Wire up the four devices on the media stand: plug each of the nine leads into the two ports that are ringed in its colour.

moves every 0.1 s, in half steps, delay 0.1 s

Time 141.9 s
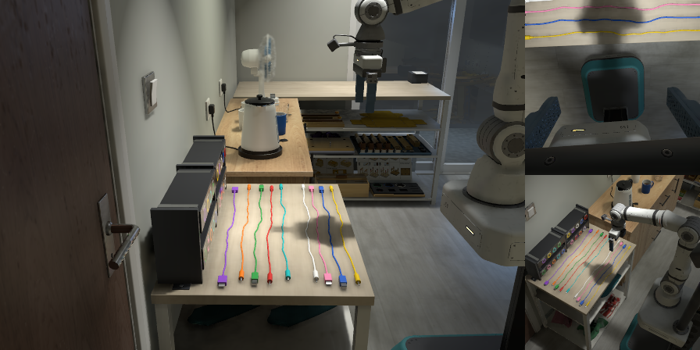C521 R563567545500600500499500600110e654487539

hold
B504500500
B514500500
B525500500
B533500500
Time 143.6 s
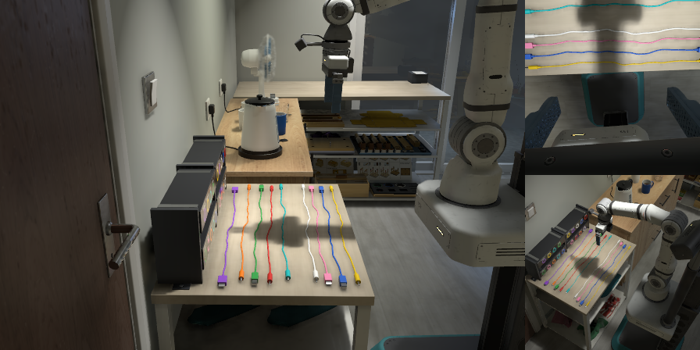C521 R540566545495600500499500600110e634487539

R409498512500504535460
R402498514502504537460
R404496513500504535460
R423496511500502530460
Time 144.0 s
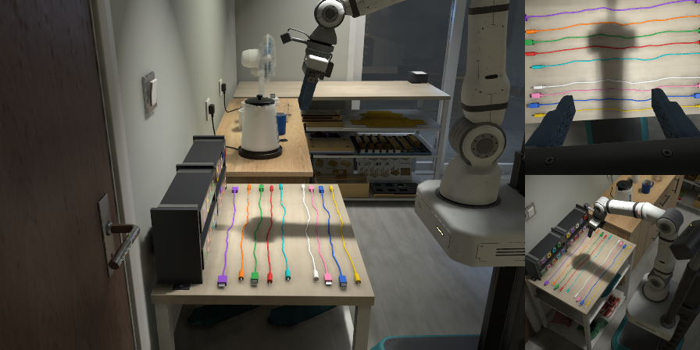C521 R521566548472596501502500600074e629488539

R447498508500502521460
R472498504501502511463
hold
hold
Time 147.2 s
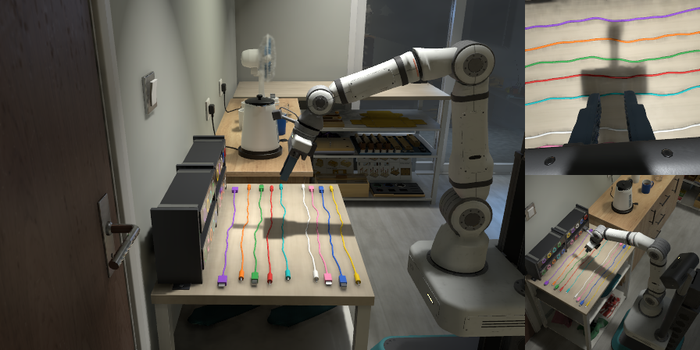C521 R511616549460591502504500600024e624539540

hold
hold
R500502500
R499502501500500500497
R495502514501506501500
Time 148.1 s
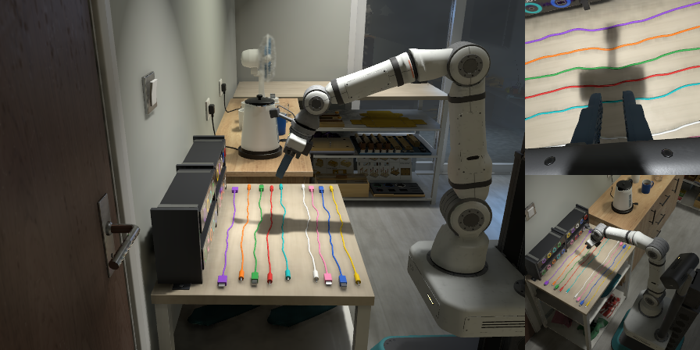C521 R508617558459591507518500598021e622540540

R476506575501538501500
R475508572500536503500
R475508572502536504500
R475510572503538503500
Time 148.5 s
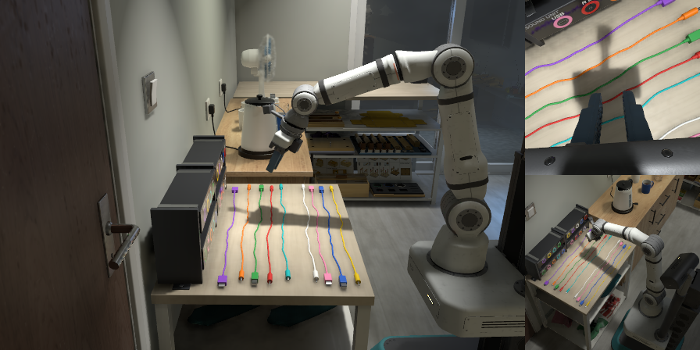C521 R503618574461590519544501590021e615541543

R477514571503538503500
R477518568503538503500
R478518566503536503500
R476522565503536503500
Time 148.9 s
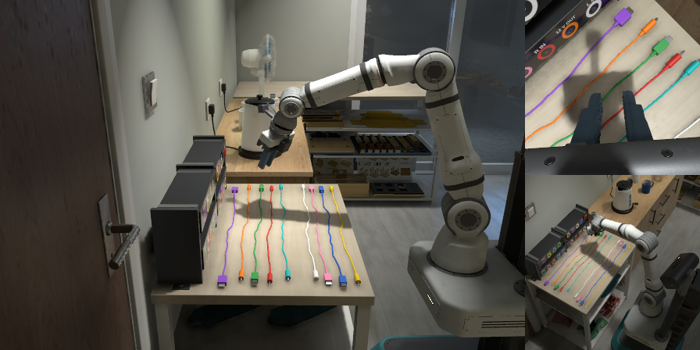C521 R498622589467589530568500574021e605544547

R479528565503538503500
R479534562503538503500
R479538559504536501500
R479542556503536500500
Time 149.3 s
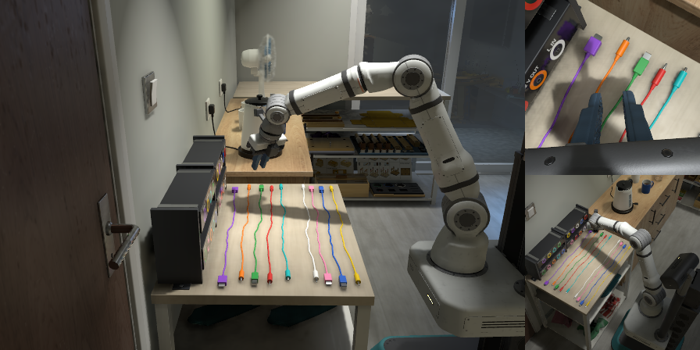C521 R494628603475588540585500552021e594549551

R480546555501538501500
R483546552503538503500
R487544547504536501500
R489540539504534501500
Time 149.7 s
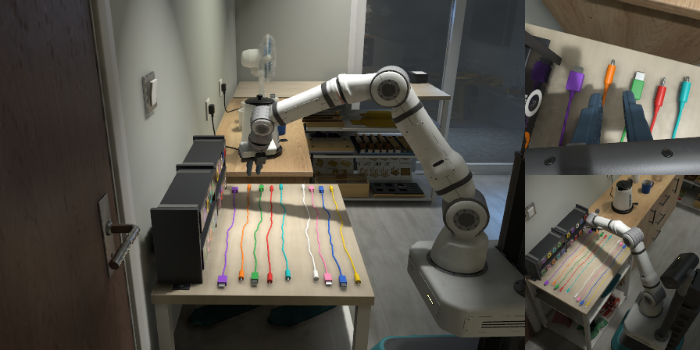C521 R490638614487587547596500526021e582556557

R494536530503532500500
R498528520503526500500
R499520513501520501500
R502510507501512501500
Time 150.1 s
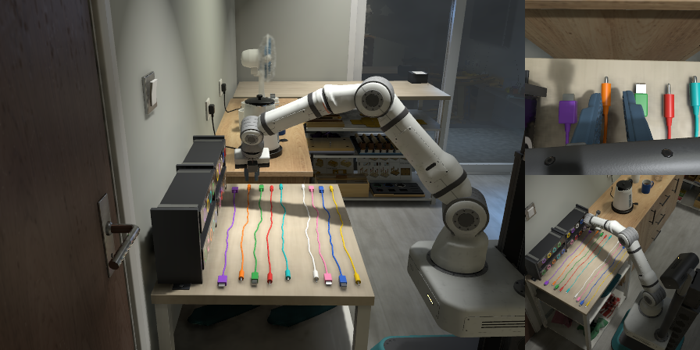C521 R489645620498587550600500505021e573564560

hold
R500500500
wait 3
R500502500
R497504500
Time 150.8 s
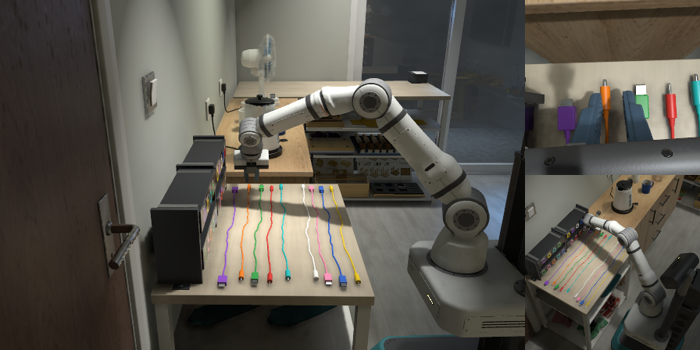C521 R489646621499586550600500501021e572565561

R494506503500502500500
R494508503
R496508504500502500500
R494506503500502500500
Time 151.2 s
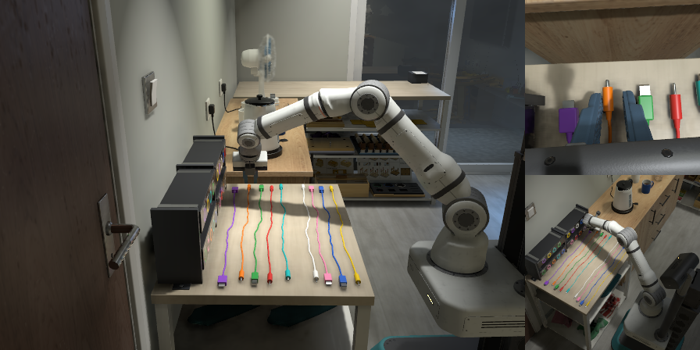C521 R488648621500586550600500500021e571566561

R494508503499502499500
R494510503499502499500
R497508503500502500500
R497508503
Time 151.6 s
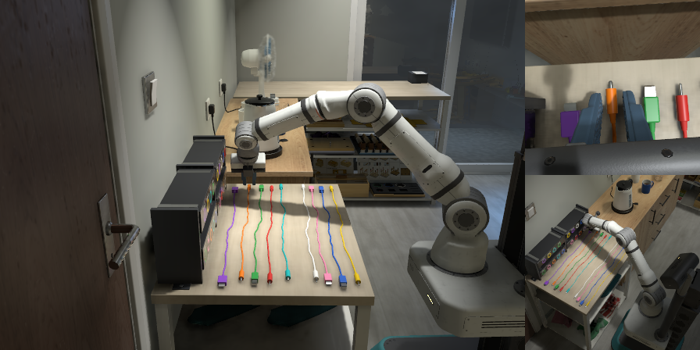C521 R487650622501587550600499499021e569568562

R499508501
R499510501
R500510500
R500510500
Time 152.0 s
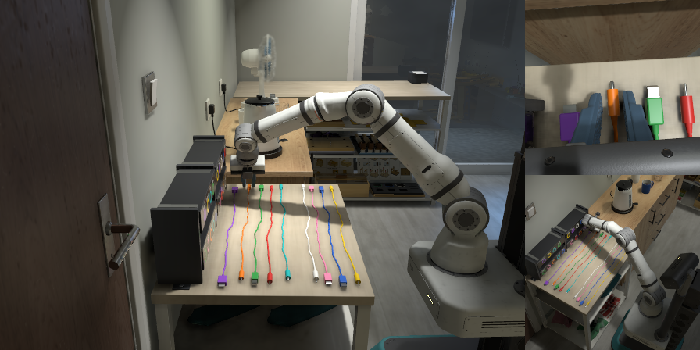C521 R486652623501587550600500498021e568569563

R501510499
R501510499
R500510500
R500500500
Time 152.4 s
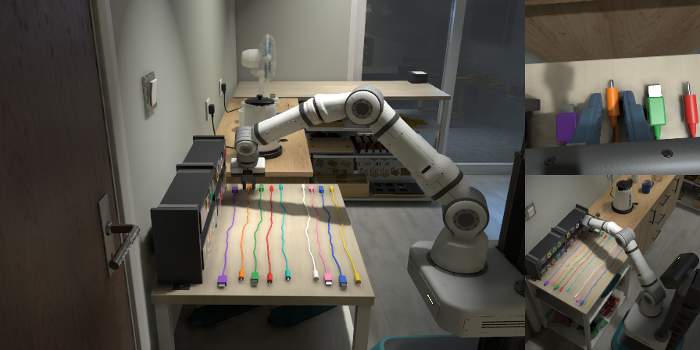C521 R486653622501586550600500498020e568570563

hold
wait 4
R500500500500500500479
hold
hold
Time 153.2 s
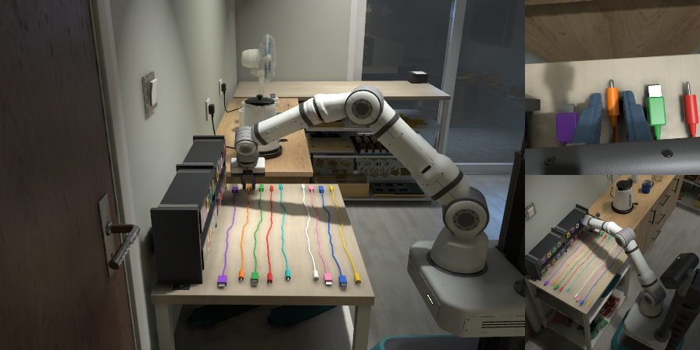C521 R486653622501587550600500498021e568570563

hold
R500500500
hold
R500498500
R503488500500496500500
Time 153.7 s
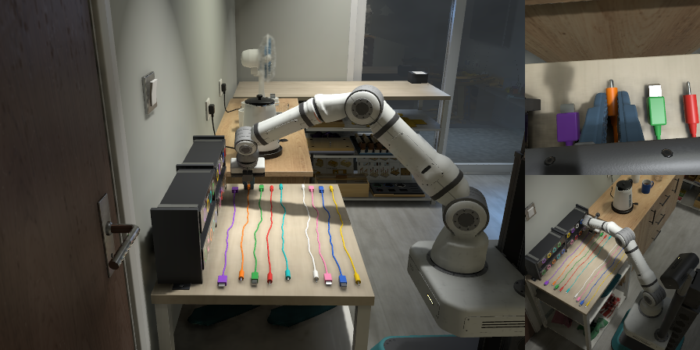C521 R486653622501587550600500498011e568570563

R507472498499488501500
R510454495499476501500
R511442491500468500500
R508440485500464500500
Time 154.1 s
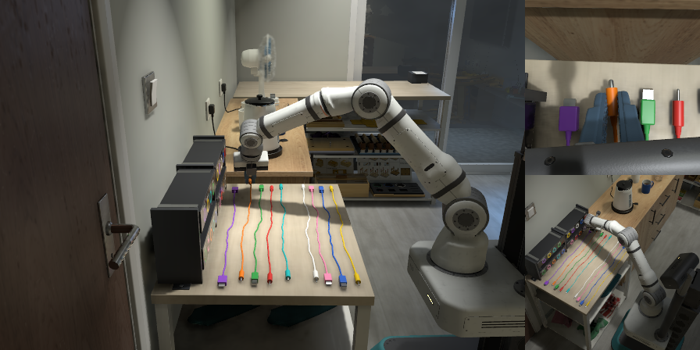C521 R488646622494587549599500511011e572566562

R505442483500462500500
R505446480499462499500
R506450476499462499500
R508456467500462500500
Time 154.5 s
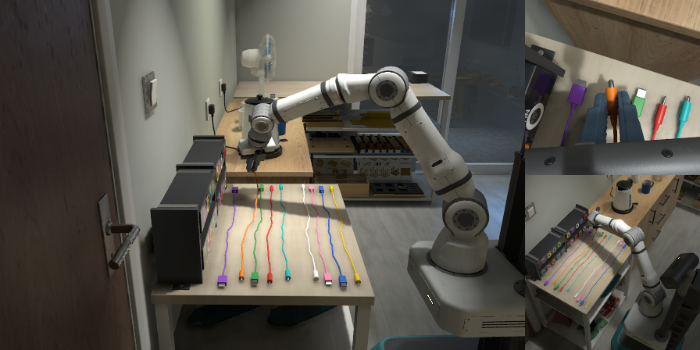C521 R489634618481587546592500538011e582557559

R509462460500462500500
R506474457500460500500
R502488456499460501500
R494504456499462501500
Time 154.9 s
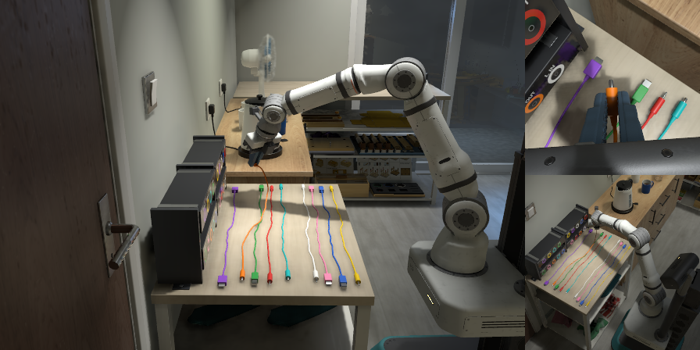C521 R490628609468587539577500564011e591551555

R487516458499462499500
R478528461499462499500
R474534463500462500500
R473536467500462500500
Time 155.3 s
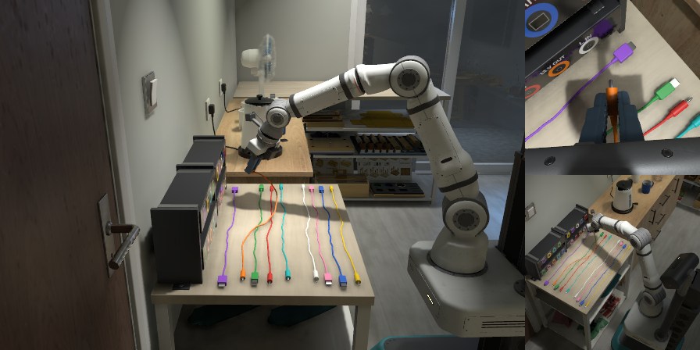C521 R487632600459587528556500583011e593550554

R476534473500462500500
R476528481500460500500
R477522487500460500500
R478520491500464500500
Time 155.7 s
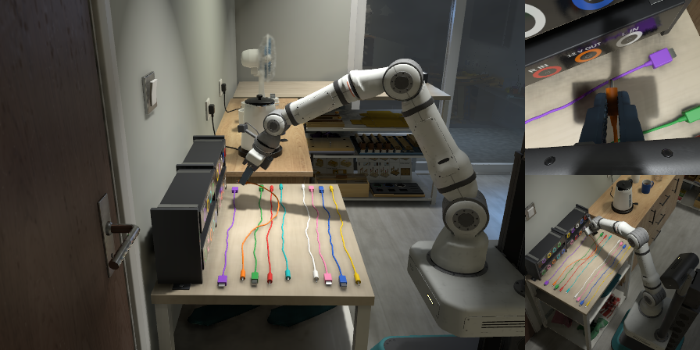C521 R481638595453587515530500595011e590552555

R483518492499468501500
R484512494499472501500
R488510495500478500500
R494506497500488500500
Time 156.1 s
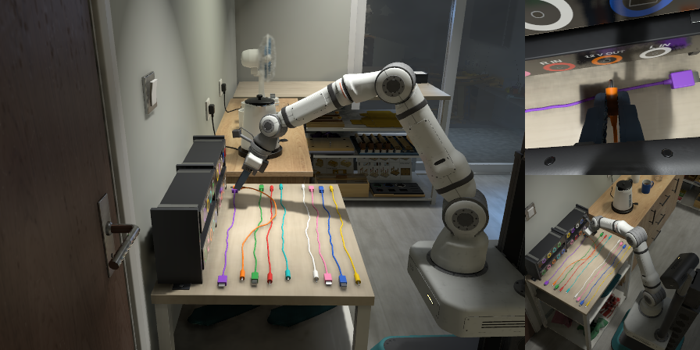C521 R477642594450587504508500600011e586554558

R499502499500496500500
hold
hold
hold
R497498500
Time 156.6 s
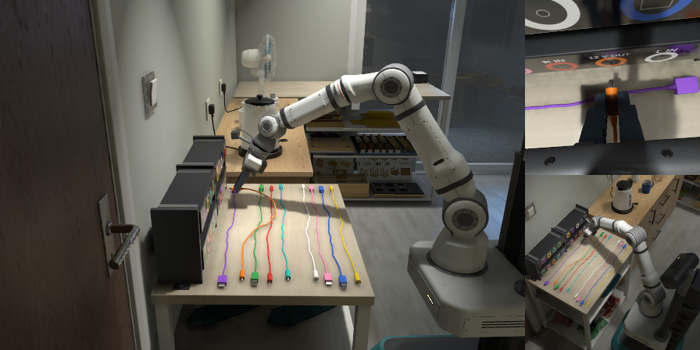C521 R476642593450587502505500600011e585555559

R493500502
R490500502
R490500502
R489498501
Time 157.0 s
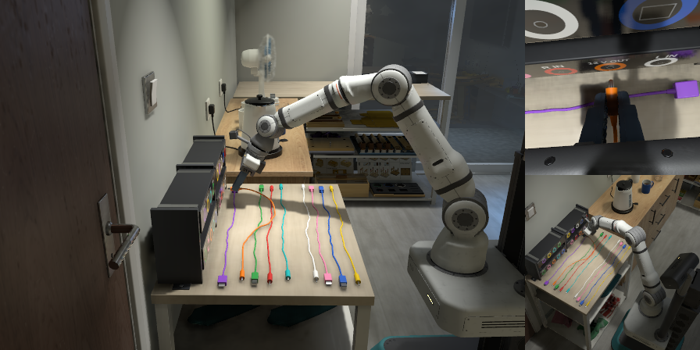C521 R475643594450587502505500600011e584556559

R489500501
R489500501
R489500501
R489500501
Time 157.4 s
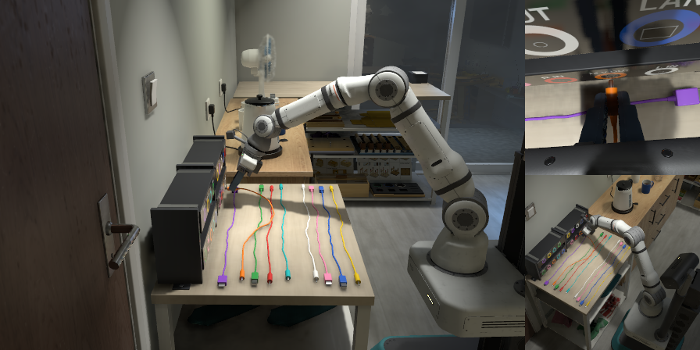C521 R472643594450587502505500600011e582557560

R489498501
R489498501
R486498501
R483498501
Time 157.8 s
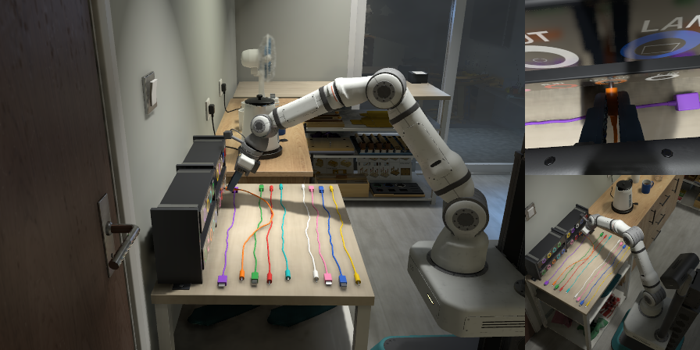C521 R471643594451587502505500600011e581558560

R480500501
R477500501
R475500501
hold
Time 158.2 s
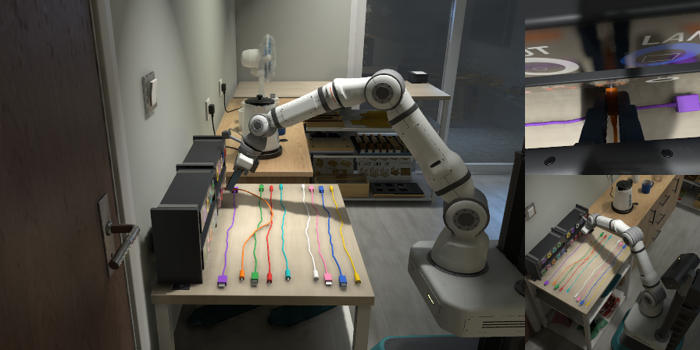C521 R470642594452588502504501600011e579559560

hold
R486500501
R490500502
R494500500
R499500501
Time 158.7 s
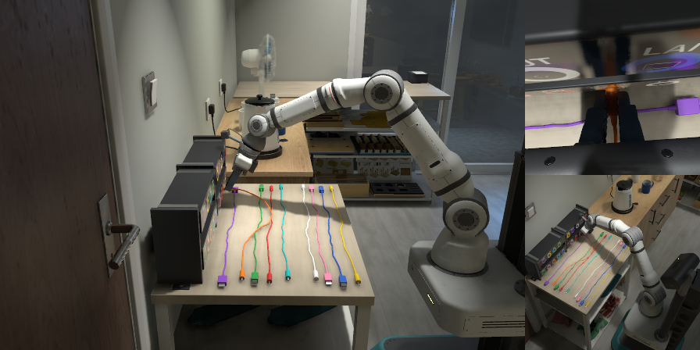C521 R470642594452588502504500600011e579559560

hold
hold
R500500500500500500510
R500500500500500500509
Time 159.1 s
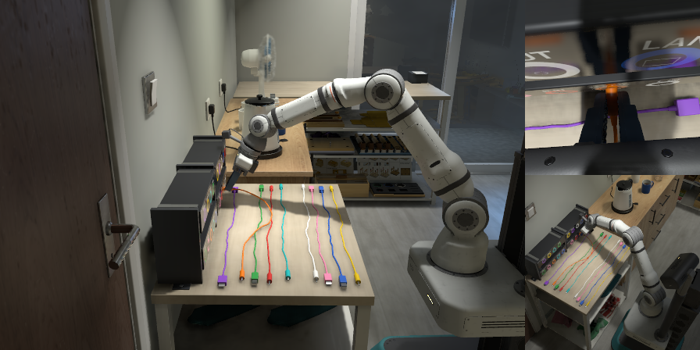C521 R470642594451587502504500600011e580559560

hold
hold
R503496500500498500500
R508484500500494500500
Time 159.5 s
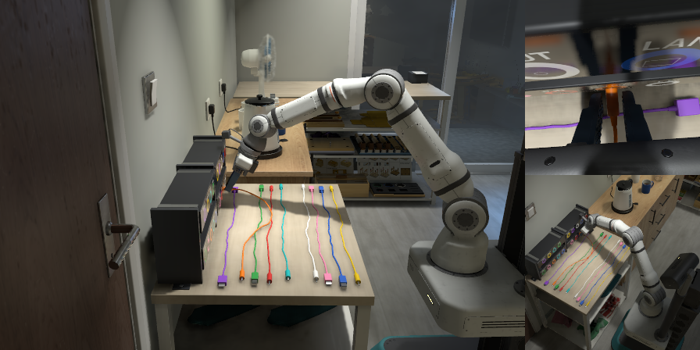C521 R470642594451587502504500600020e580559560

R517472491500488500500
R522468466500478500500
R523474442500468500500
R520488421500464500500
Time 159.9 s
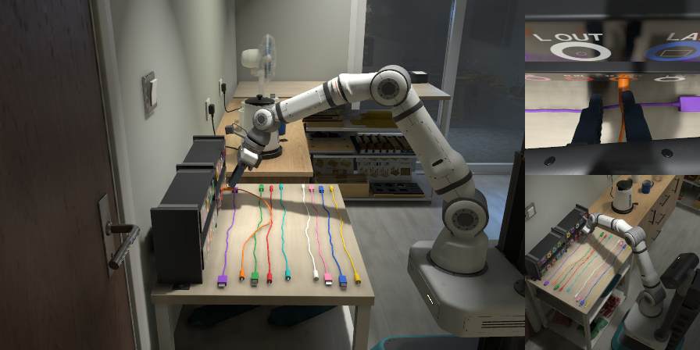C521 R473637589451587496492500600020e583556559

R518500408500464500500
R518504403500462500500
R516502401500462500500
R515504403499462499500
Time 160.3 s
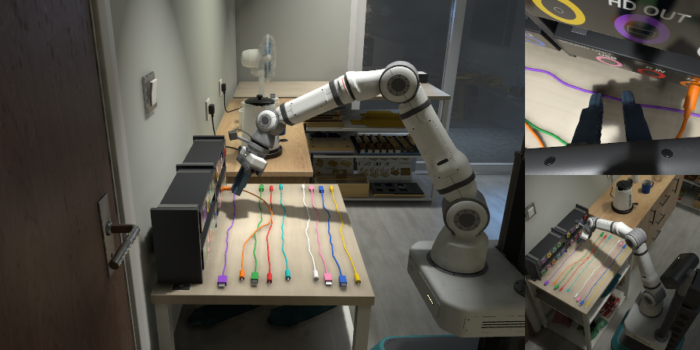C521 R477637570454587483465500594020e587553554

R516504404499464499500
R516504404499464499500
R516502401499462501500
R515504403500462500500
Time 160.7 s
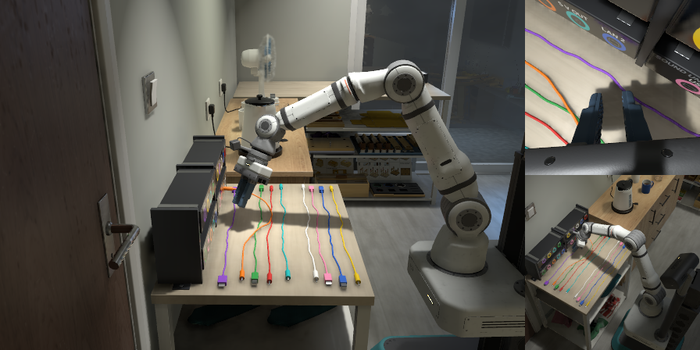C521 R480637548460587471441500580020e588552549

R514504404499464499500
R511504405499462499500
R509504406500462500500
R508504405500464500500
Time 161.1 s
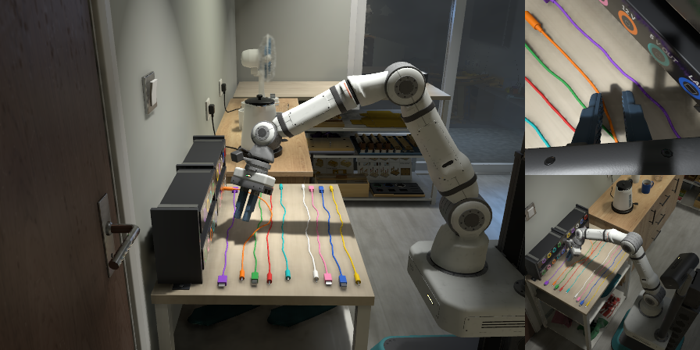C521 R482639528470587461421500561020e586552543

R506504403497464500500
R504504404497462500500
R502506405500462500500
R502508408500464500500
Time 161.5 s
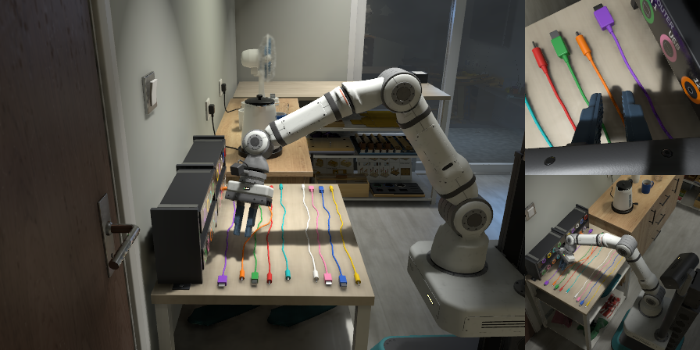C521 R483639507482587454407500536020e581555537

R501512418500464500500
R501518436499466499500
R501522455499472499500
R502524474499478501500
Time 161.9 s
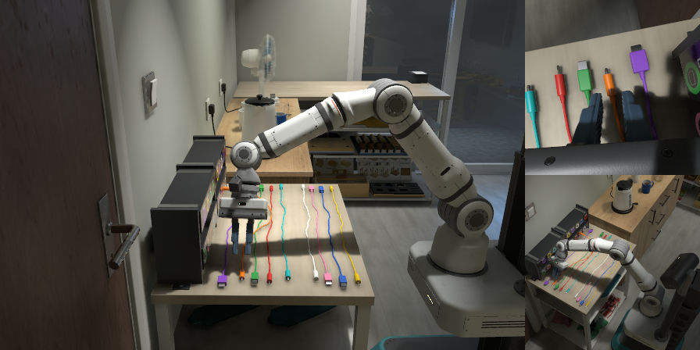C521 R483643491495587451401501511020e574560530

R502518486499484501500
R503508494
R500502497500498500500
R500498500
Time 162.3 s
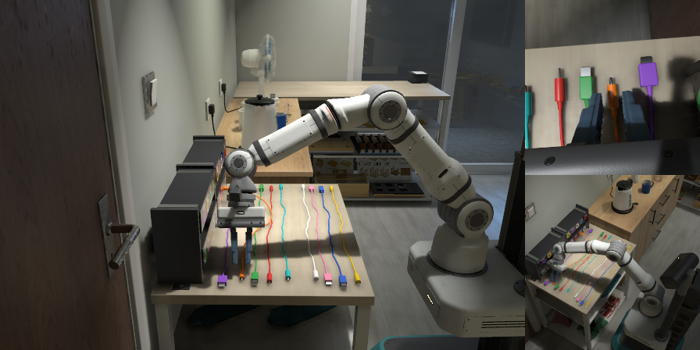C521 R483646488499587450400500502020e571564529

hold
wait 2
R500502500
R500508497
R500510494
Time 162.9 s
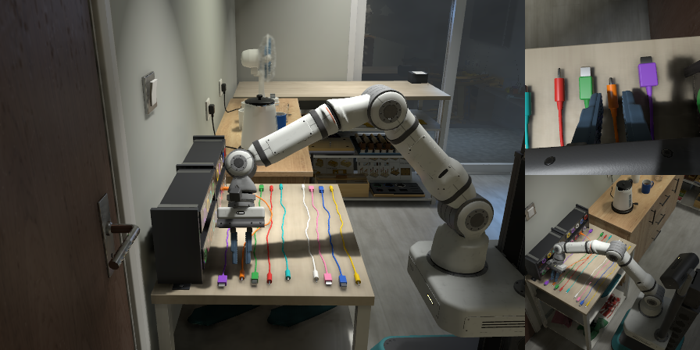C521 R483646488499587450400500502020e571564529

R500510494
R500510494
R500510494
R501510496
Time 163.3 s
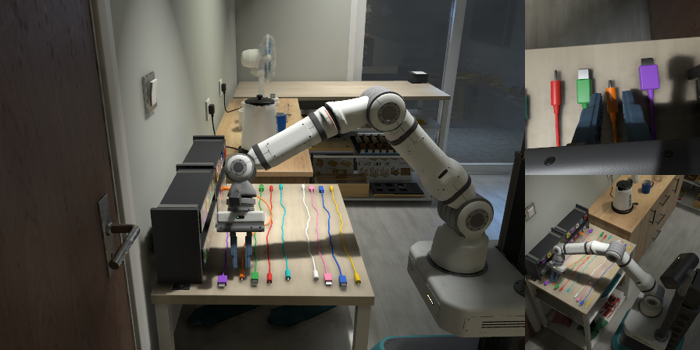C521 R483649486499587450400500502020e570565528

R500510497
R500510497
R500510500
R500510500
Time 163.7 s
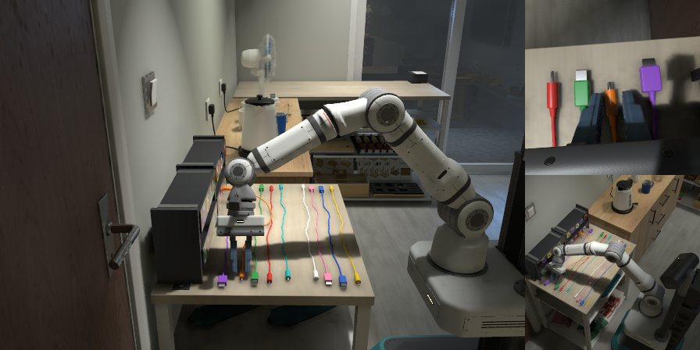C521 R483651486499587450400500502020e569565527

R500512500
R501512499
R503510500
R500510500
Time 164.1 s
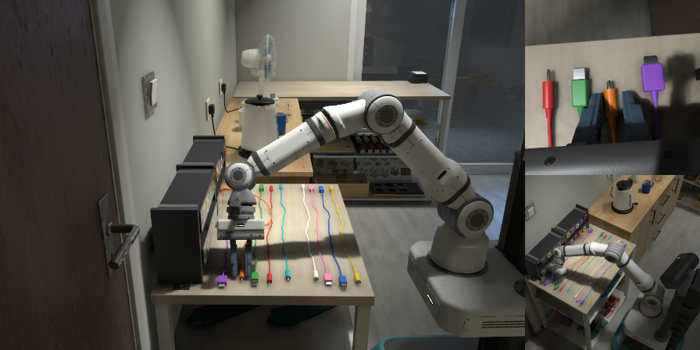C521 R483653486499587450400500502020e568566527

R500500500
hold
hold
hold
hold
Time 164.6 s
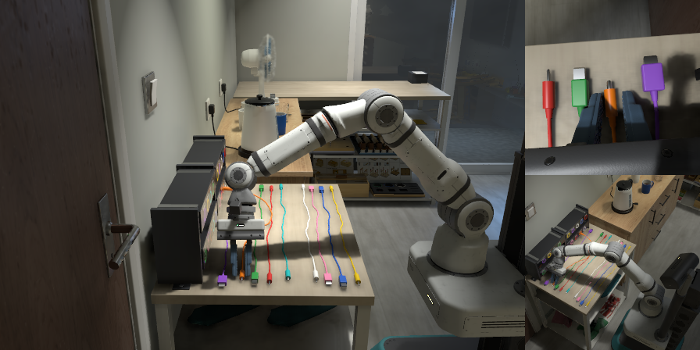C521 R483653486499587450400500502020e568566527

hold
R500500500500500500480
hold
hold
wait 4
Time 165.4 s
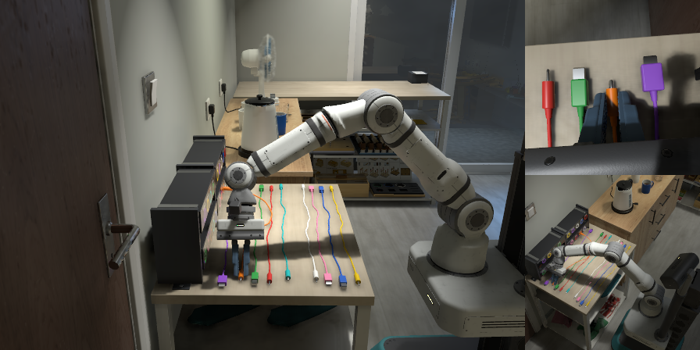C521 R483653486499587450400500502011e568566527

hold
R503496500500502500500
R506484500500508500500
R507466501500516500500
R507450504500524500500
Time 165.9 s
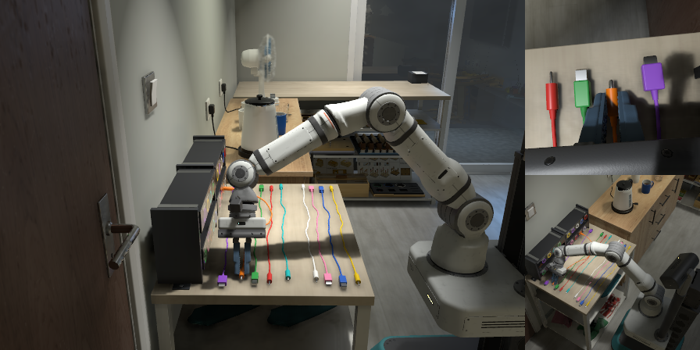C521 R483651486497587450400500506011e570565527

R505444507500532500500
R501444511500536500500
R498446514500536500500
R495448517500536500500
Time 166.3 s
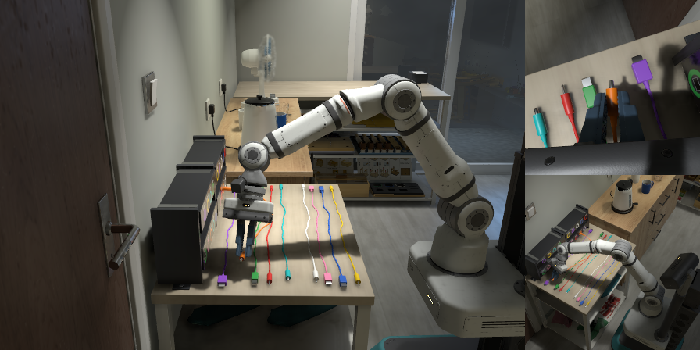C521 R484640488485587452404500530011e578558529

R494452519500536500500
R493456526500536500500
R493460532500536500500
R492472539501536501500
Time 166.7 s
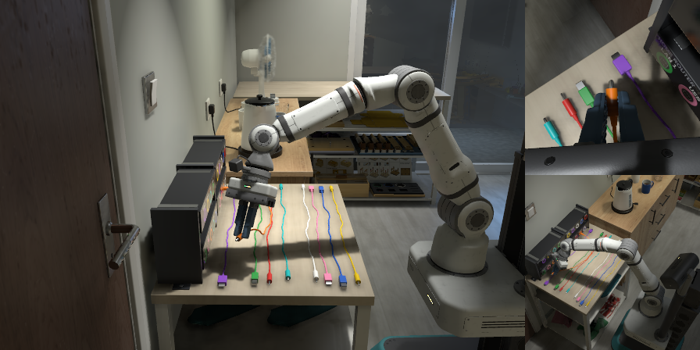C521 R483629492473587458416500554011e586553530

R491486540501536501500
R489500542500536500500
R491514543500536500500
R490524544501536501500
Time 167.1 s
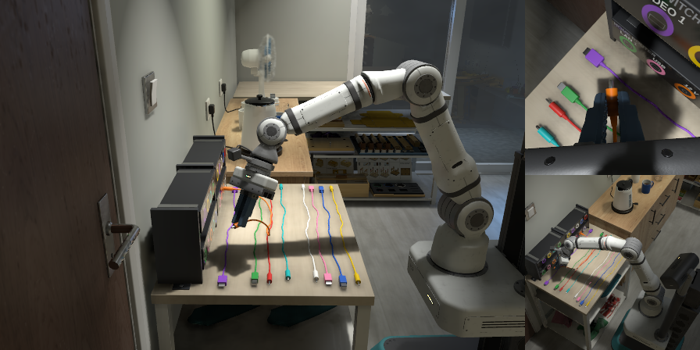C521 R481627501463587467433500575011e591550532

R489528542501536501500
R489532539500536500500
R489532536500536500500
R487528532500536500500
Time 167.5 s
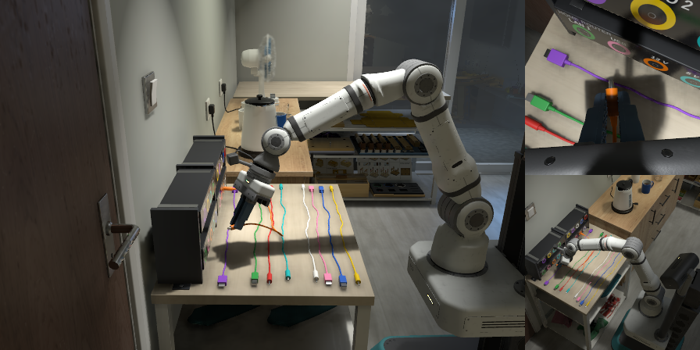C521 R479634510455587478456500590011e592549533

R484524523500536500500
R482522516501536501500
R482520511501536501500
R483516509500534500500
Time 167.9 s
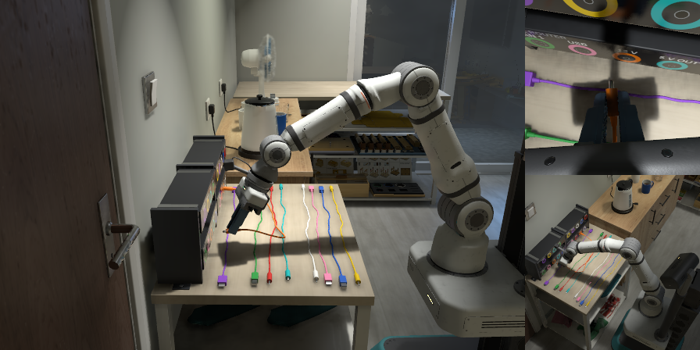C521 R475639515451586491481500598011e589551532

R485514508500530500500
R488510505500524500500
R492508503500516500500
R497502503500508500500
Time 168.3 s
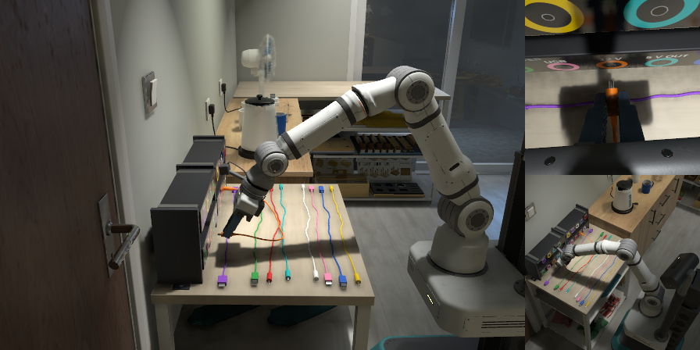C521 R472642516450587501502500600011e586553530

R499500501
hold
hold
hold
R496500499
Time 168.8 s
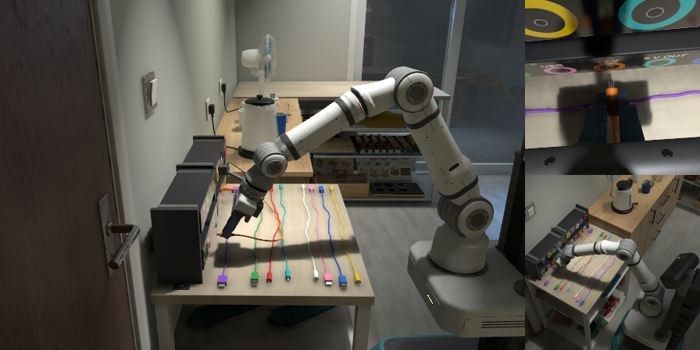C521 R472642517450587502504500600011e585553529

R490500499
R489502501500502500500
R489500501
R489500501
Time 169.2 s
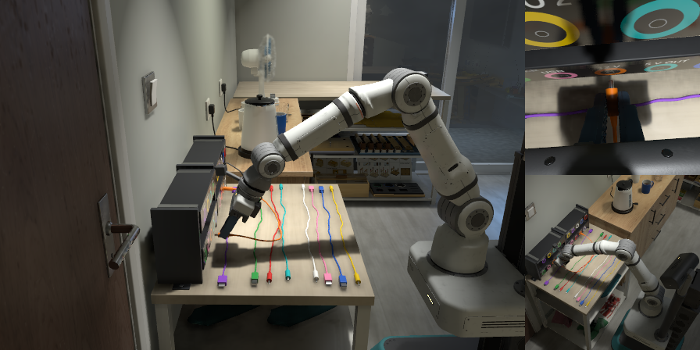C521 R470643517450587502504500600011e584554529

R489500501
R489500501
R489500501
R486500501
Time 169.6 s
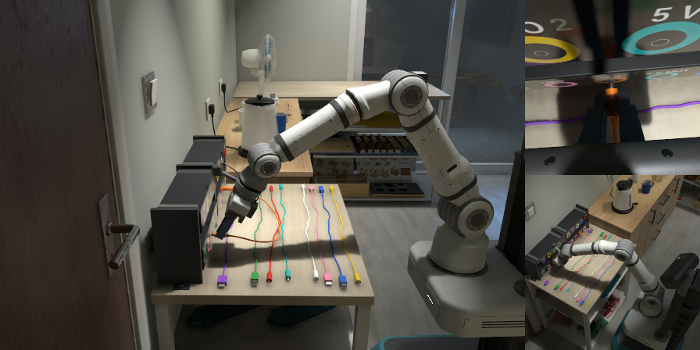C521 R468643517450587502505500600011e582555529

R483500501
R480500501
R477500501
R477500501
